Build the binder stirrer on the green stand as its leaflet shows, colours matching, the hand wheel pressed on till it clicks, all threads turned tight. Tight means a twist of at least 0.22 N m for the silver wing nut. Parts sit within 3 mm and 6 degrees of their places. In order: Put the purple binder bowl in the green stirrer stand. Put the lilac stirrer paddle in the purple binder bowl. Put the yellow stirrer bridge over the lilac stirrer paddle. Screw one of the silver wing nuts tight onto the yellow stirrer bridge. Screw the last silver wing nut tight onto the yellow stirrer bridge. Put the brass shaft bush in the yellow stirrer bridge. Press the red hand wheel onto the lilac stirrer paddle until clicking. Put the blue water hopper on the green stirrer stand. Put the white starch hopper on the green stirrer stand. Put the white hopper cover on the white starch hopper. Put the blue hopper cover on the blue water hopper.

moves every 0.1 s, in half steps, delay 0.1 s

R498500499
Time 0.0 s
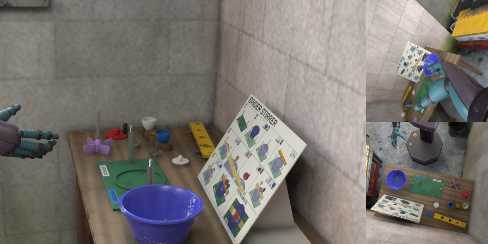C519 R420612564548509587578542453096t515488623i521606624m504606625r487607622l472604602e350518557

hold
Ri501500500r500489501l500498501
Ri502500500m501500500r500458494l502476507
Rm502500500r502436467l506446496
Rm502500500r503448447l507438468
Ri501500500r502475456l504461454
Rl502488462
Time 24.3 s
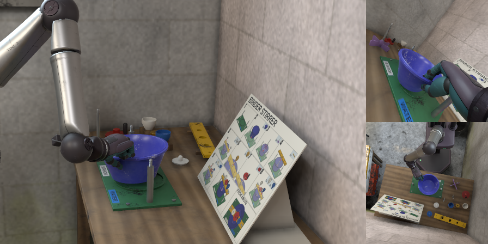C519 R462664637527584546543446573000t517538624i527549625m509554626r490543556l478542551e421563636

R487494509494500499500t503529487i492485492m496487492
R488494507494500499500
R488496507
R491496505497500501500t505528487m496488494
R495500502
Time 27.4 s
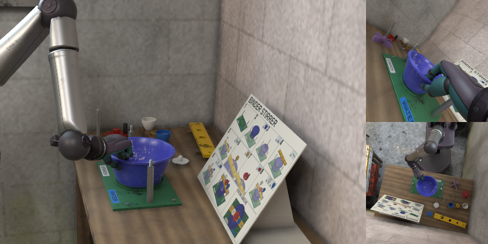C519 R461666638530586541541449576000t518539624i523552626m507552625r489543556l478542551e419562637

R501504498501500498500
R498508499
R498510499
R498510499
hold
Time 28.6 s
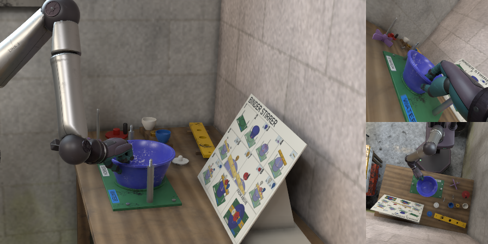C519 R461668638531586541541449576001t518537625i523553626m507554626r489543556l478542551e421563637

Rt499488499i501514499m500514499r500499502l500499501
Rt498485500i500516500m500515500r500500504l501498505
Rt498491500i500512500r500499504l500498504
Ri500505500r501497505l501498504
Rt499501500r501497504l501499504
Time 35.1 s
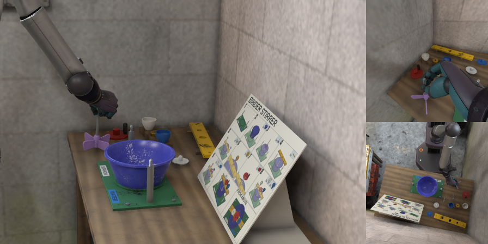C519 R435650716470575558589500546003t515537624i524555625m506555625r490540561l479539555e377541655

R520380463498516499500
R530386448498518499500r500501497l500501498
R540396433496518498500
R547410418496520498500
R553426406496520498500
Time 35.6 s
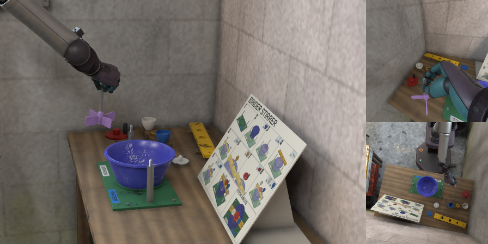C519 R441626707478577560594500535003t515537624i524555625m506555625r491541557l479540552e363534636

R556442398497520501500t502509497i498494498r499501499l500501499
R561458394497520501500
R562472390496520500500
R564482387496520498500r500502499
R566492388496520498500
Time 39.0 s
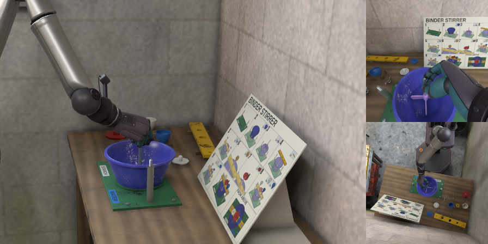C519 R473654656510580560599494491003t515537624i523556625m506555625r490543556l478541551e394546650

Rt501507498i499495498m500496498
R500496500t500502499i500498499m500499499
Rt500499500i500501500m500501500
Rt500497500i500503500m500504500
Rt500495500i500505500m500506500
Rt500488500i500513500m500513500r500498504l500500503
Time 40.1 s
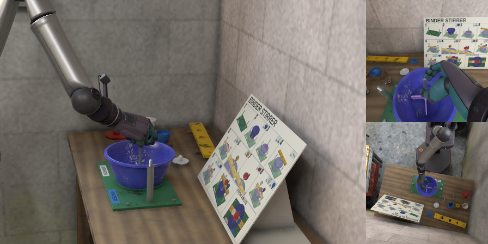C519 R473653656510580560599494491030t515525624i523569625m506570625r490541562l479539557e393545650

R498454486r500500502l500500502
R501458494t500494500m500505500r500500502
R512472517497498501500r500500502
R525486541
R539498570495496502500r500499501
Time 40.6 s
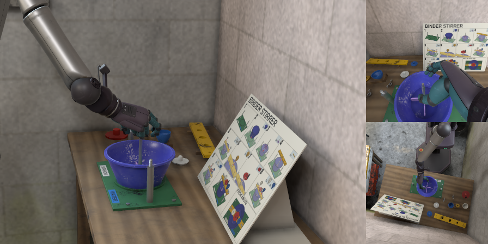C519 R474645656510580559599494491059t515510624i523583625m506584625r490541565l478539559e388542647

R551508592495494502500
R559512607492492503500
R564516611490492502500
R565516612491492500500
R565518614491492500500
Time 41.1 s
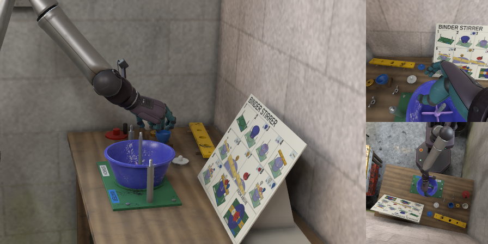C519 R486648676505583555600496497059t515510624i523583625m506584625r490540566l479539559e393548656

R563520613491494500500
R565520614490494502500e535554560
R565520614490492502500e535562566
R565520614490492502500e535572570
R563522613491492500500e533580574
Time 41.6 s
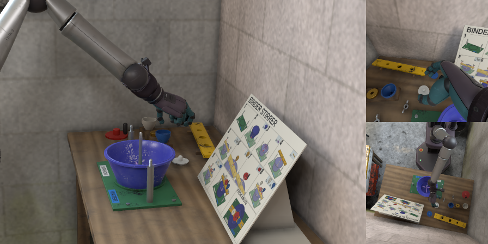C519 R499653701500587549600498503059t515510624i523583625m506584625r490540566l479539559e401559669

R563524613491492500500e532592576
R564528611491492500500e533604574
R565532609491494500500e536616567
R561542608491494500500e540626555
R557550601493494501500e547636541
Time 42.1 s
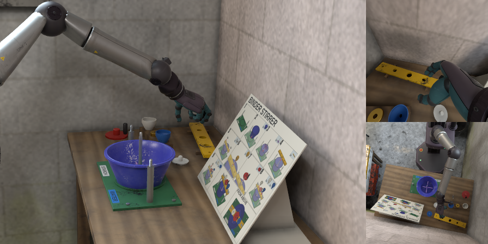C519 R513659725497590542600499509059t515510624i523583625m506584625r490540566l479539559e408582684

R549560586494494499500
R538566568494494499500
R524564543
R512556521498498499500
R504536506
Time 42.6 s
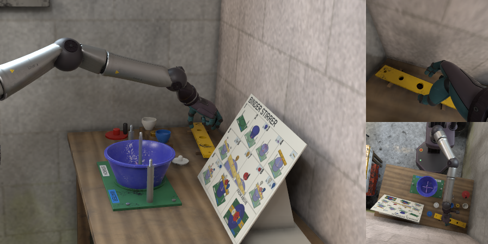C519 R522672742495593537599500514059t515510624i523583625m506584625r490540566l479539559e417605687

hold
hold
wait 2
R499498497
R499504497
R498516499
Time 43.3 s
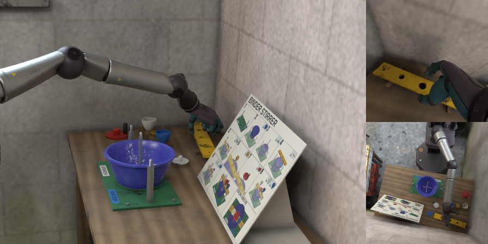C519 R522676742495593537599500514059t515510624i523583625m506584625r490540566l479539559e417607687

R500528500
R499530502
R499524502
R497512501
hold
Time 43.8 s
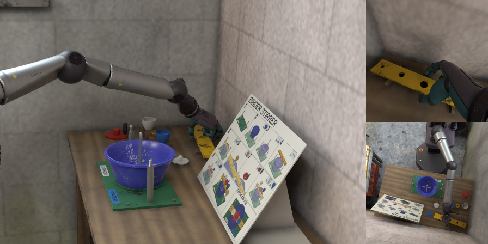C519 R522681743495593537599500514059t515510624i523583625m506584625r490540566l479539559e418610686

hold
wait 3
R498498495
hold
hold
hold
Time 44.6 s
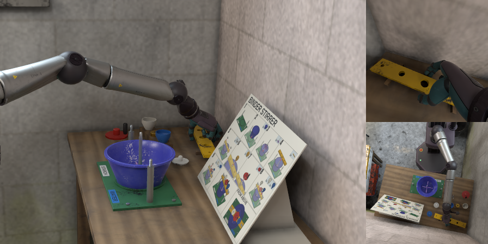C519 R522682743495593537599500514059t515510624i523583625m506584625r490540566l479539559e418610686

R499498497t500506500i500495500m500496500
Rm500495500
R498500499t500506500i500495500
Rt500504500i500495500m500495500
Rt500504500i500495500m500495500
Ri501500500
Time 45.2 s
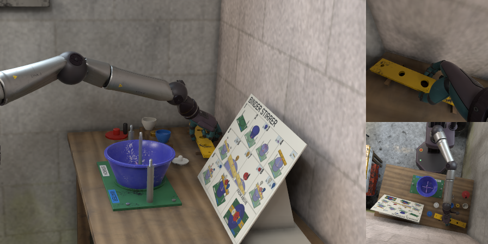C519 R522682743495593537599500514046t515516624i524577625m506578625r490540566l479539559e418611686

Rt501507500i500497500
Rt502524495i499488498m500489497r500500498l500500498
Rt504540487i498479495m499481494r500500497
Rt504544483i498477494m499478492l501500497
R496486494t505544482i497475493m499476491r500500497
R495464488t505544482i497475493r500500497l501501498
R485440471500498500500l500500498
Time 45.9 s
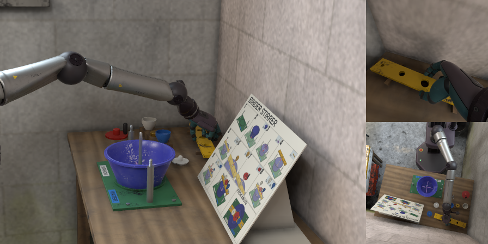C519 R522682743495593537599500514041t515520624i523576625m506576625r490540562l479540556e418609687

R473418447r500500497l500500498e469400500
R455414420500496500500e461376492
R444420401500496500500r500501497l500501498e458366477
R437428391500494500500e461368461
R433436387500494500500e465376449
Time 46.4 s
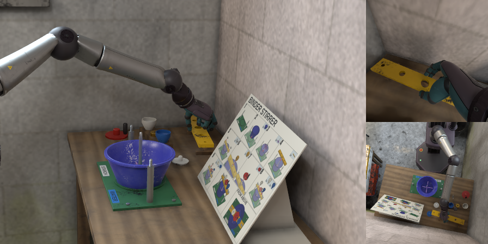C519 R515667729495593537599500516041t515520624i523576625m506576625r490540558l479540553e410583684

R433442383499494502500r500501498l500501498e466386441
R433444383499494502500e467398435
R433446383499494502500e466408432
R434446381500494500500m499477492r499502499e463416431
R434448381500494500500
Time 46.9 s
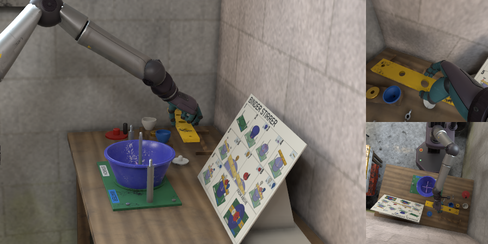C519 R501655705493593537598500519041t515519624i523576625m506576625r490541556l478542551e402560670

R434448381500494500500
R434448381501494503500
R434448381
R434452381499494502500
R434456379500494500500e453456441
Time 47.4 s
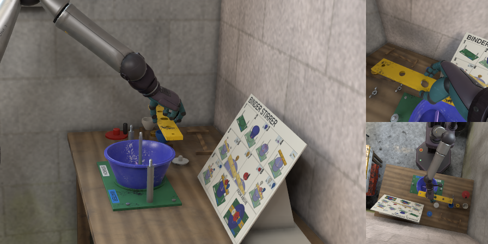C519 R487645680492593537597500523041t515519624i523576625m506576625r490543556l478542551e392546654

R438466385
R443476394
R454494415500498500500
R470514443
R484522468499498502500
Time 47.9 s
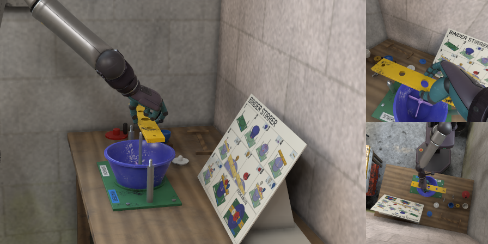C519 R475640658491593537597499525041t515519624i523576625m506576625r490543556l478542551e385540645

R494516486
R496504494
hold
hold
hold
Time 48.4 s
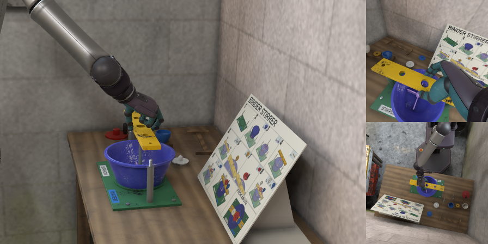C519 R473643656490593536597500526041t515519624i523576625m506576625r490543556l478542551e387541645

hold
hold
hold
R500498500t504544482
hold
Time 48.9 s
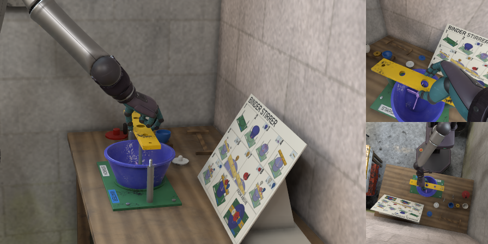C519 R473643656490593536597500526041t515519624i523576625m506576625r490543556l478542551e387541645

hold
R498496499
hold
hold
R497510496502500501500
R497526496
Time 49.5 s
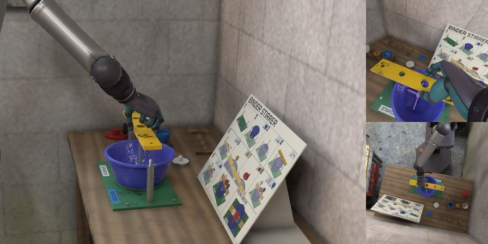C519 R473643656490593536597500526041t514519624i523576625m506576625r490543556l478542551e387541645

R497538496503500504500
R499536497
R498524499
hold
hold
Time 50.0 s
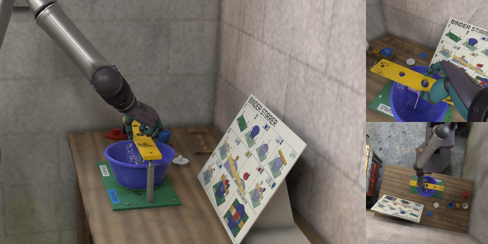C519 R473651656488592537596502526041t514519624i523576625m506576625r490543556l478542551e392544646

R497498496
hold
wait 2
R499498497499500497500
R499502497
R499506497
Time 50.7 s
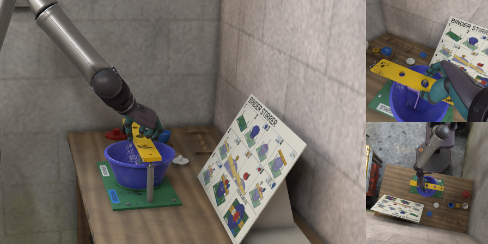C519 R473651656489592537597501526041t514519624i523576625m506576625r490543556l478542551e392544646

R498508499
R498510499
R498510499
R499510497
R499510497
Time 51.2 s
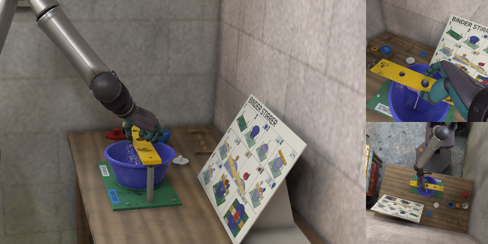C519 R473654656489592537597501526041t514519624i523576625m506576625r490543556l478542551e394545646

R499510497
R498510499
R498510499
R498508499
R499504497
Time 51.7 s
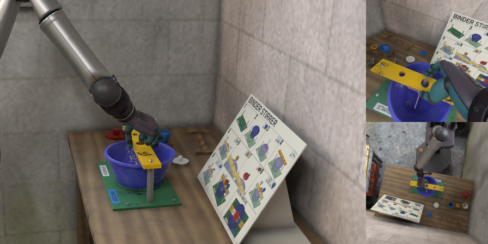C519 R473657656489592537597501526041t514519624i523576625m506576625r490543556l478542551e396546647

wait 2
Rt504535489i499481496m500482495
Rt501512498i500493499m500494499
R498498499t500499500i500501500m500501500
R498496499t500497500i499503500m500503500
Rt500496500i499505500m500505500
Rt500483499i500516500m500516500r500498504l500499504
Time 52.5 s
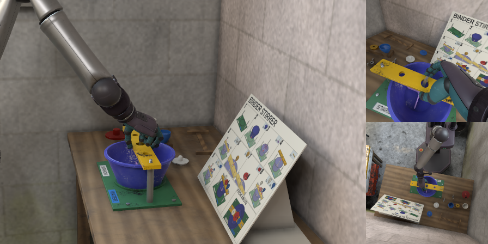C519 R473657656489592537597501526048t514516624i523579625m506579625r490543556l478542551e396546647

Rt501486499i501513500m500512500r500499504l500499503
Rt501491500i501506500m500506500r500498507l501498506
Rt501500500m500499500l500499503
Ri500497500r500500504l500500503
R499490497t500513500i500489500m500489500r500500504l501500503
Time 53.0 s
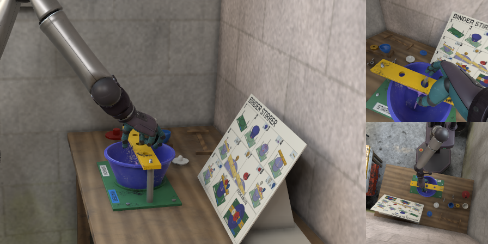C519 R473657656489592537597501526070t515504624i524589625m506589626r490541563l478540557e396546647

R499474493t500513500i500488500m500488500e485492504
R502464501502498501500t500512500i500488500m500488500r500499502l501499502
R504462515504494502500t500510500i500489500m500489500
R508468542510486503500t500508500i500495500m500494500
R513470569513478504500t500502500i500496500m500495500
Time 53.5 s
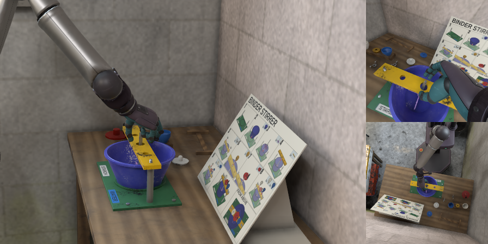C519 R474651658488591538596501529036t515521624i524572626m506572626r490540566l479539560e394545647

R519472594517470506500t500502500i500498500
R523474609517464506500t500504499i500495499m500496498r500500499l500500499
R524476621513460506500t500502500i500499500m500500499r500500499l500501500
R524480625505458503500r500501500l500501500
R523492627497456496500r500500501l500500501e534540548
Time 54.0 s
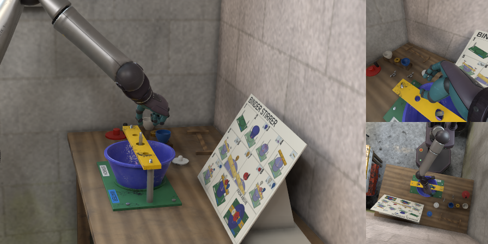C519 R478645682473587541585501553031t515524624i524569625m506570625r490540566l479540559e400549651

R521510626489456490500
R517534615484458483500m500500501
R513558597478460476500
R506574574476464471500
R503584553474466467500
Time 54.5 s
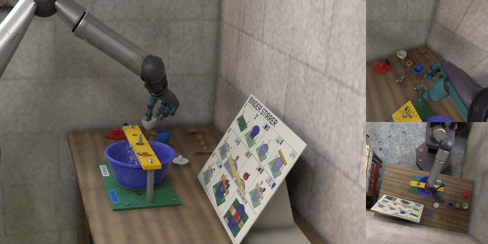C519 R482654704474594521564501577032t515523624i524570625m506571626r490540567l478539560e406559663

R499590538475468464500e507536546
R498594523476470462500
R496588513481476466500
R495574506485482472500
R497552501491490482500
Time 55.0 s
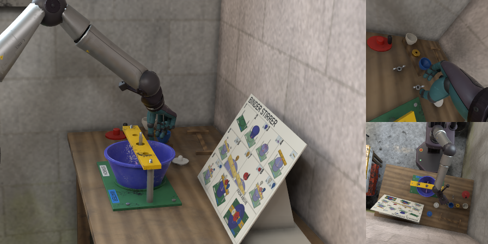C519 R483673710496600502547500588032t515523624i524570625m506570626r490540567l478539560e408566670

hold
R499510497
hold
hold
hold
R499514497
